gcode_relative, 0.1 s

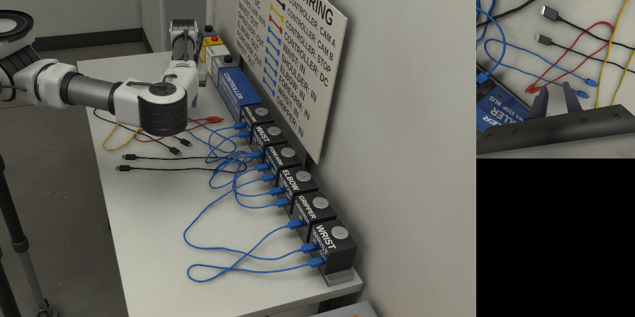R 654 133 886, 5 10 -99, -94 35 -1, 30. Base. Camera 364 -1055 1696, 28 72 -64, 95 -31 6

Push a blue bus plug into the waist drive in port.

G91 G1 X-9.9 Y10.9 Z-0.1 A0.6 B0.3 C7.9 S29.8
